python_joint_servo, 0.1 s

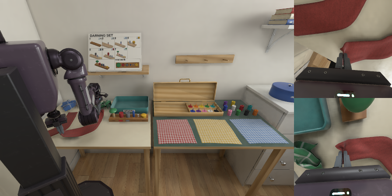R joints -11 1 11 107 24 -97 90, 376 -326 858, 0 0 -100, -83 56 0, 4. L joints -12 3 -44 106 -46 -98 88, 233 -48 859, 0 -1 -100, -2 -100 1, 3. Torso joints 844. Base. Camera -652 -230 1482, 77 -42 -48, -48 -87 -2
right.servo_j([-0.193, 0.015, 0.187, 1.870, 0.412, -1.695, 1.572])
right.gripper.move(0.004)
left.servo_j([-0.203, 0.046, -0.766, 1.851, -0.807, -1.709, 1.539])
left.gripper.move(0.003)
torso.move(0.844)
base.move(0.000, 0.000, 0.000)

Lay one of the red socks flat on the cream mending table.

right.servo_j([-0.164, 0.055, 0.102, 1.887, 0.423, -1.745, 1.640])
right.gripper.move(0.000)
left.servo_j([-0.263, 0.012, -0.666, 1.921, -0.879, -1.769, 1.514])
left.gripper.move(0.000)
